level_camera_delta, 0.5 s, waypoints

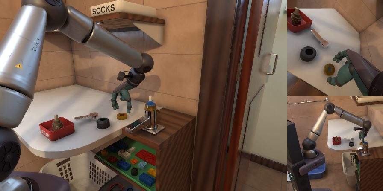R -100 281 724, 0 100 0, -80 0 59, 60, tips 15 9 124, 24 84 125, 6 84 125, -10 40 66, -21 39 60. Base. Camera 327, 0 29 96, 100 1 0

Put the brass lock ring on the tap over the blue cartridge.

R498531500500497500499t500500500i500500500m500501500r500500499l500500500 B500500500
